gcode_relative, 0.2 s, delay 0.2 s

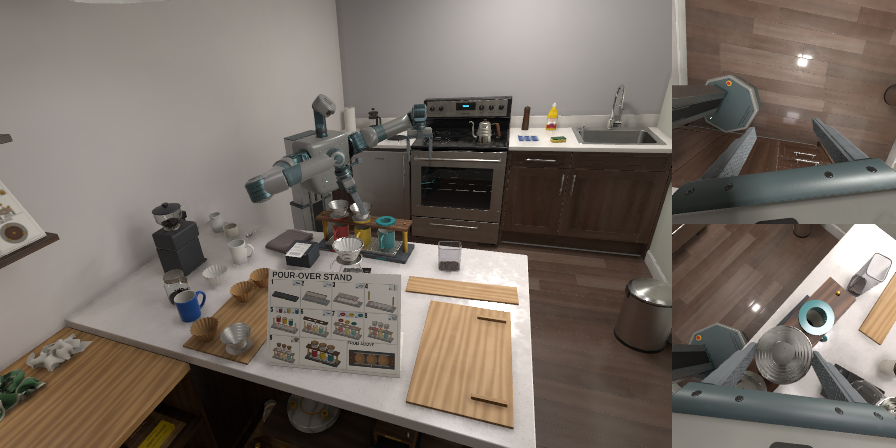R 532 -228 217, 19 29 -94, 83 -56 0, 101. L 401 402 247, 0 0 -100, 75 66 0, 104. Base. Camera 1628 -1341 923, -67 59 -45, 69 72 -10

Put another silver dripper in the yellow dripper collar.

T1 G91 G1 X0.1 Y0.3 Z-0.4 A0.0 B0.0 C0.0 S115.8
